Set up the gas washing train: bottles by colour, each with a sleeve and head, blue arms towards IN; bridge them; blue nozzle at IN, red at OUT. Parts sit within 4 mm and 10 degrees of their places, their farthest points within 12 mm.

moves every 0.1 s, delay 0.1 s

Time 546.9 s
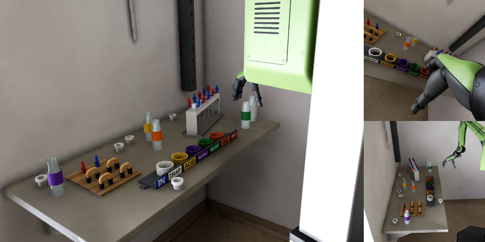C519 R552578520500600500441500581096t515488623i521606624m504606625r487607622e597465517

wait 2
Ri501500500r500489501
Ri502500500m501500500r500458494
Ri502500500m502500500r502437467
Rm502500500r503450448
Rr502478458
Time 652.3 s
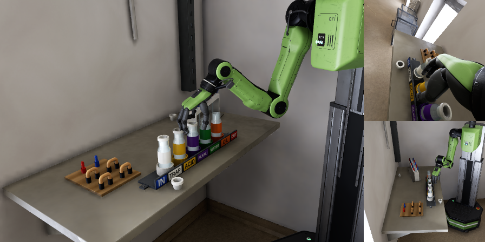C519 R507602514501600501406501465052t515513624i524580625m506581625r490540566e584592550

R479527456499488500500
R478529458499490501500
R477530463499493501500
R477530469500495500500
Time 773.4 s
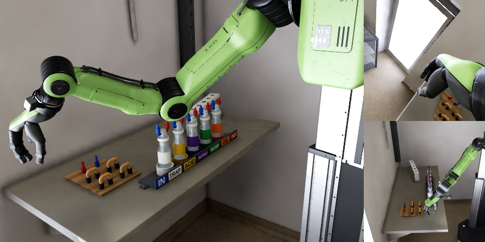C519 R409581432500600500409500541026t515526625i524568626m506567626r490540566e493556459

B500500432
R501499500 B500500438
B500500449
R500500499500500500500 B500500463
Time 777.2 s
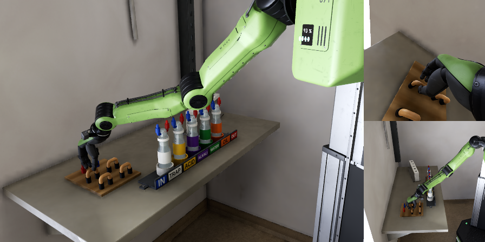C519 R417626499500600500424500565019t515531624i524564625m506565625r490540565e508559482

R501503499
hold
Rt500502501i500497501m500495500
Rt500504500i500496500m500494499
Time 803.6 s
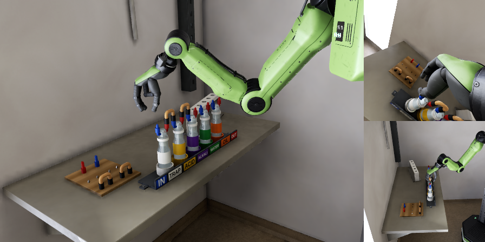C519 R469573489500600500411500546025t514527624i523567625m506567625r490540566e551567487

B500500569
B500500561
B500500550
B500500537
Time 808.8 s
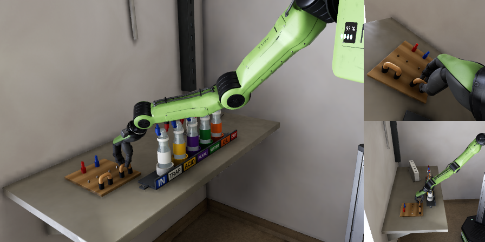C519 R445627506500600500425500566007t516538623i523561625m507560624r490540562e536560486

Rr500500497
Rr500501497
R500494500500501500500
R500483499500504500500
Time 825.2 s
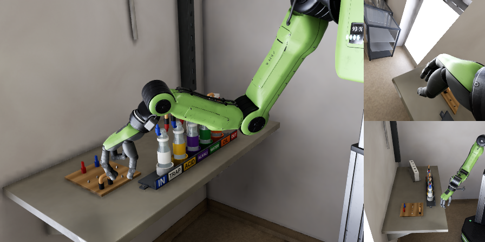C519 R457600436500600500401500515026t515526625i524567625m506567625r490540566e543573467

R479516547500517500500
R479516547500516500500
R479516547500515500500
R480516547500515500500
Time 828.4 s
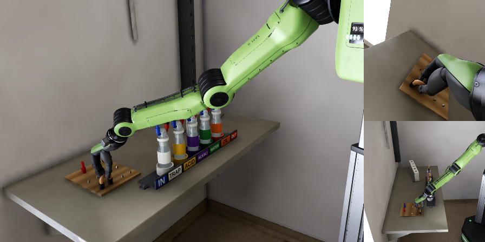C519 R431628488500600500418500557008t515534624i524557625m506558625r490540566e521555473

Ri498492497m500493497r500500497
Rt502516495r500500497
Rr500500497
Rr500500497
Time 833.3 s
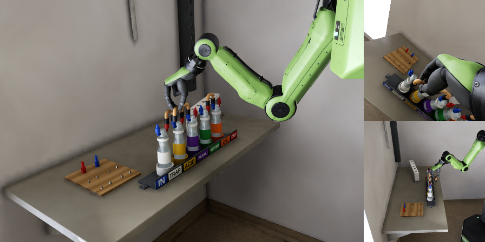C519 R495577508500600500414500552007t515536624i524558625m506558625r490543556e573573490

B500500422
R500500500 B500500427
B500500433
B500500439
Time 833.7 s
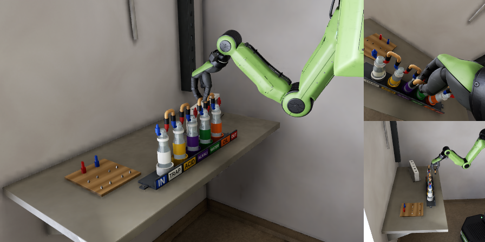C519 R520577535500600500430500571007t515536624i524558625m506558625r490543556e593573499

B500500446
R499500499 B500500454
B500500463
B500500471
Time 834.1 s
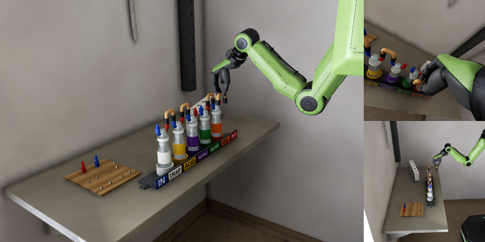C519 R537577547500600500440500580007t515536624i524558625m506558625r490543556e604573501

B500500480
B500500490
R499500500
hold
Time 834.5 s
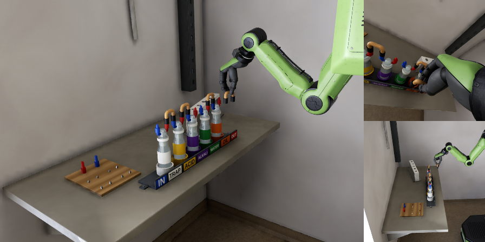C519 R542577550500600500443500582007t515536624i524558625m506558625r490543556e607573501

hold
hold
hold
R489500500500497500500
R477500501500493500500t503516494i499493498
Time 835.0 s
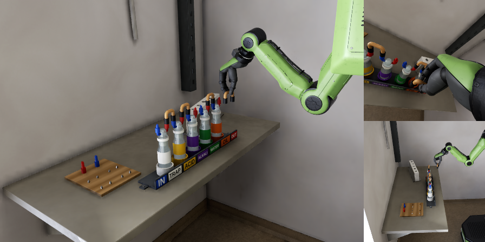C519 R541577550500600500443500582007t515536624i524558625m506558625r490543556e607573501

R463499502500489500500
R454499503500487500500
R452499502500487500500
R457499502500489500500
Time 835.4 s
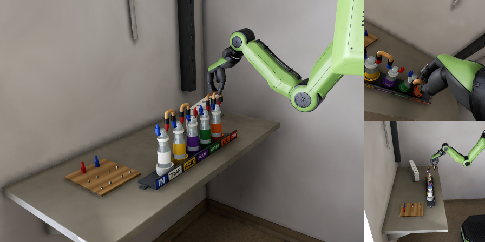C519 R528577550500600500432500573007t516536624i524558626m506558625r490543556e595570500

R467499501501492501500
R476499501501495501500
R488500500
R496499500500499500500
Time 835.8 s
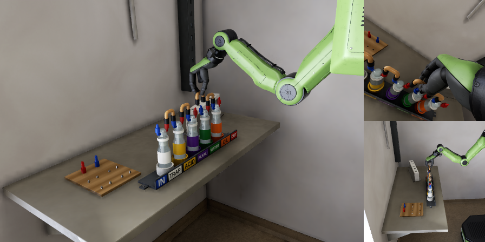C519 R512577550500600500423500564007t516536624i524558626m506558625r490543556e584564500

hold
hold
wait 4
R501500500t501515495
hold
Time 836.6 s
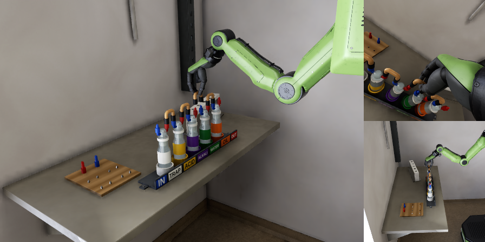C519 R512577550500600500423500564007t516536624i524558626m506558625r490543556e584564500

hold
hold
R500506499499502501500t502519493i498491496m499491496
R501512499498504502500i498490496
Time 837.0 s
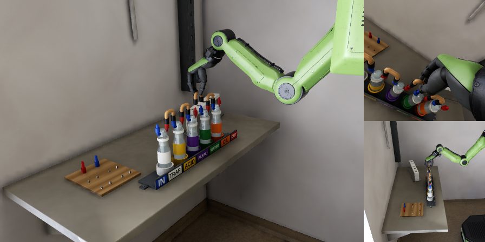C519 R512578550500600500423500564007t515536624i524558626m506558625r490543556e584564500

R501514499t502520492m499490496
R500512500
R500511500
R500511499
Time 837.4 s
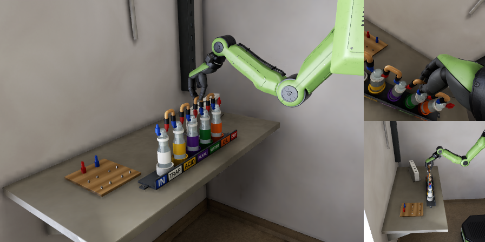C519 R512583550498600498425500566007t515536624i524558625m506558625r490543556e586566499

hold
R500506500
hold
hold
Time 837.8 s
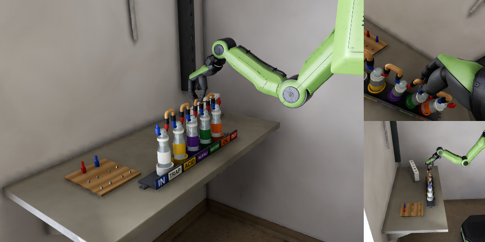C519 R512584550498600499425499566007t515536624i524558625m506558625r490543556e587566498

hold
R500502499t502515495i499492498m500493497
R500500499t500505498i500497499m500497499
Rt500499500i500501500m500501500
Rt500498500i499502500m500502500
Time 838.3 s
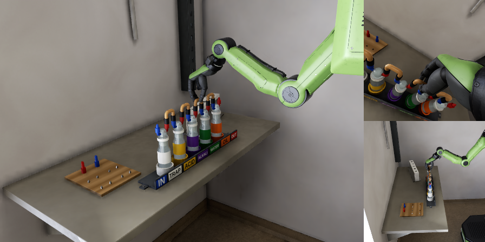C519 R512584550498600498425500566009t515535624i525558626m506558625r490543556e586566498

Rt500497500i500504500m500503500
R500500500t500497500i500504500m500504500
hold
Rr500499502
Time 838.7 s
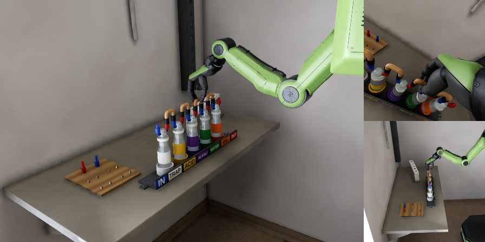C519 R512584550498600498425500566016t515532624i525563626m506563625r490543556e586566498

Rt500499500r500499505
R500499501i499501500r500499505
Rr500499505
R500499500r500499505
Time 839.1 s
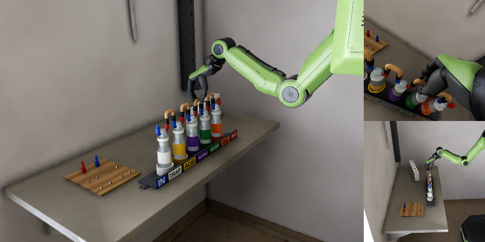C519 R512584550498600498425500566018t515531624i524564626m506563625r490542561e586566498

Rt500499501r500498504
Rm500501500
R500494500
R500483500500499500500r500500501
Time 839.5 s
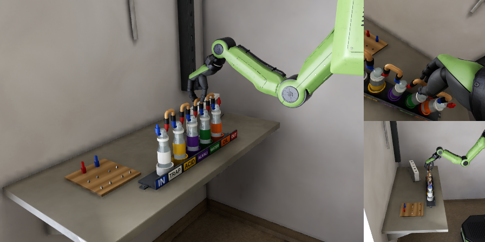C519 R512583550498600498425500566019t515530625i524564626m506564625r490540565e586566499

R499475500501498499500t500496500i500504500m500504500
R499476499501498499500
R500482499501498499500
hold
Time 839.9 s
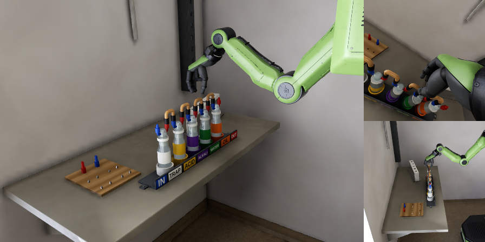C519 R512574550499600500423500564027t514526625i524568626m506568625r490540566e583563501

R500498500
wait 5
R500501499
hold
hold
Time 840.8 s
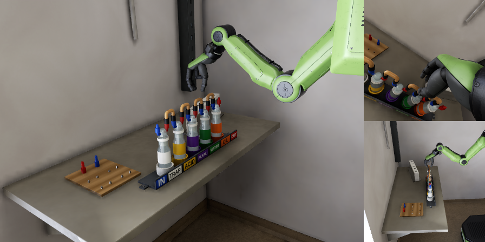C519 R512573550500600500423500564027t514526625i524568626m506568625r490540566e583563501

hold
R500497500
R500491500e500491500
R500482500e500482500
R500476500e500477500
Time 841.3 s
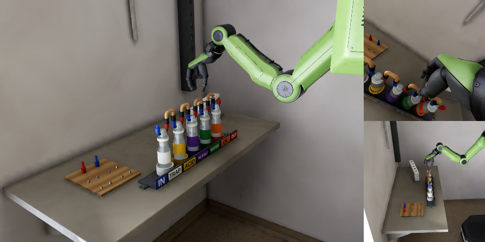C519 R512572550500600500423500564027t514526625i524568626m506568625r490540566e583562501

R500476500e500478501
R500479500e500479500
R500487500e501484499
hold
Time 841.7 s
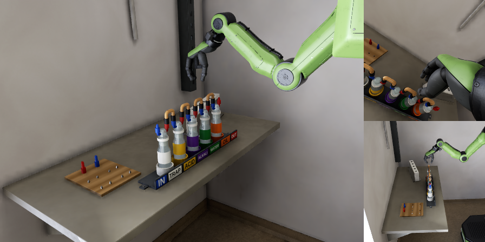C519 R512561550500600500423500564027t514526625i524568626m506568625r490540566e583550501

hold
hold
hold
hold
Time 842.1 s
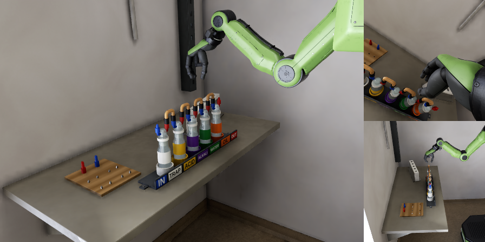C519 R512561550500600500423500564027t514526625i524568626m506568625r490540566e583550501

B500500501
B500500508
B500500519
B500500531
R498500499 B500500541
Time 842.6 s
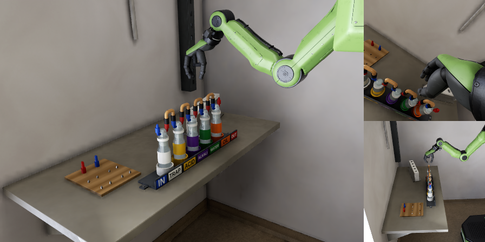C519 R508561547500600500421500561027t514526625i524568626m506568625r490540566e579550499

B500500551
B500500560
B500500567
R500500499 B500500573
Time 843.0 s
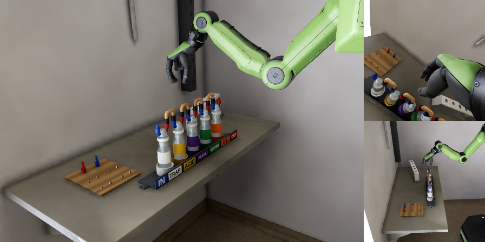C519 R492561531500600500414500550027t514526625i524568626m506568625r490540566e570550494

B500500577
B500500581
R499499499500500500500 B500500582
B500500582
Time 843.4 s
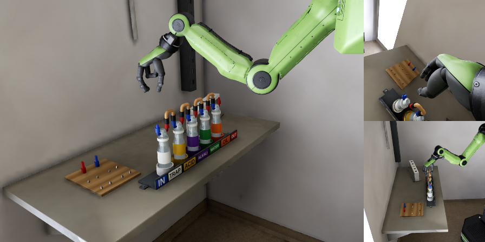C519 R471561501500600499405500530027t514526625i524568626m506568625r490540566e555550483

B500500579
B500500576
R501500500 B500500571
B500500564
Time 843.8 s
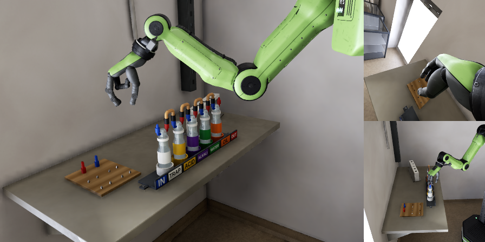C519 R456561466500600499400500507027t514526625i524568626m506568625r490540566e542550467

B500500555
B500500546
B500500537
R501500501 B500500526
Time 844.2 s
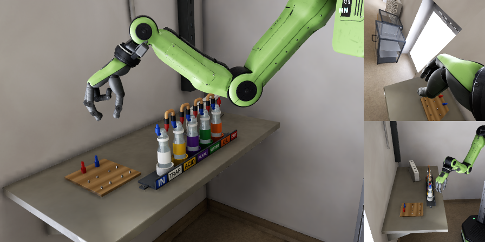C519 R451561439500600500400500490027t514526625i524568626m506568625r490540566e536550454

B500500514
R500500502 B502500505
B511500500
B523500499
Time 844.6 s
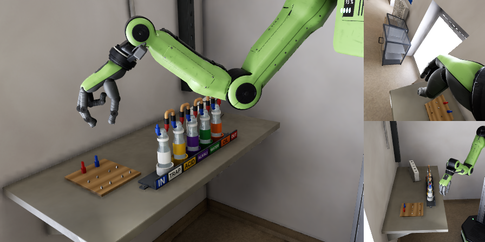C519 R450561431500600500401500485027t514526625i524568626m506568625r490540566e533550450

B537500499
R495503498 B547500500
B556500500
B562500500
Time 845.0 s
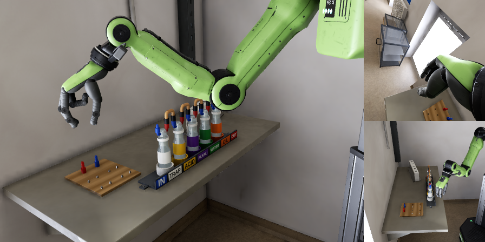C519 R434561427500600500401500485027t514526625i524568626m506568625r490540566e515550447

B566500500
B566500500
B563500500
B558500500
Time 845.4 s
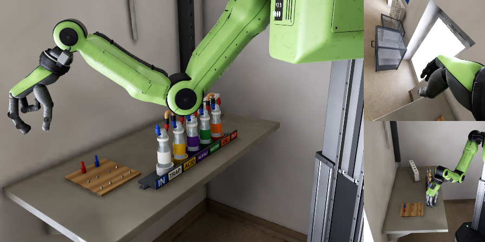C519 R411561422500600500401500485027t514526625i524568626m506568625r490540566e494550442

B550500500
B539500500
B527500500
B514500500
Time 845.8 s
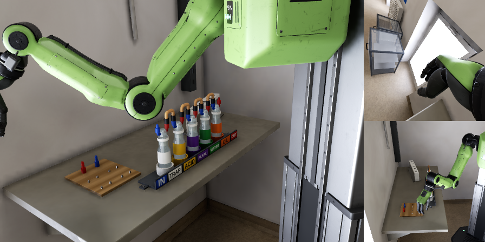C519 R387561417500600500401500485027t514526625i524568626m506568625r490540566e471550437

B504500495
B500500483
B499500465
R500500502500500500500 B500500449
